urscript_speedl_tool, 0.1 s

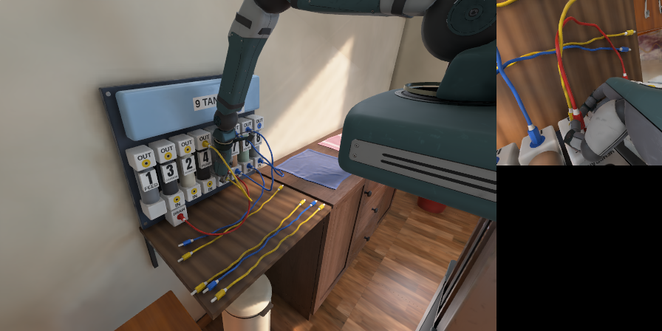R -92 418 776, 4 71 70, -35 67 -66, 1, tips 21 36 107, 18 58 108, 7 45 62. Camera 550, -1 45 89, 100 2 0

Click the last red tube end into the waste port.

speedl(in_tool([-0.020, -0.009, 0.012, -0.02, 0.03, -0.02]), a=5)
rq_move(255)
set_thumb([0.000, 0.000, 0.000])
set_index([0.000, 0.000, 0.000])
set_middle([0.000, 0.000, 0.000])
